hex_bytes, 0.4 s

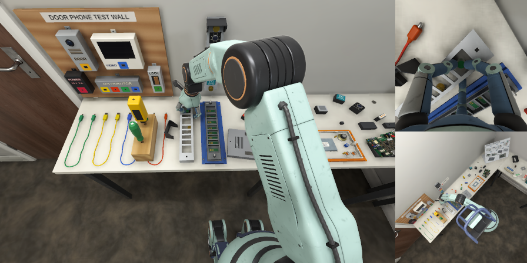R -46 656 515, -15 98 11, 95 10 31, 30, tips 0 -16 145, 13 8 144, -31 22 146. Base. Camera 682, 0 85 52, 100 0 0

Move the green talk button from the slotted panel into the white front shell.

8007FA7DD800800800E7280080080080080080080E7F3800800800800
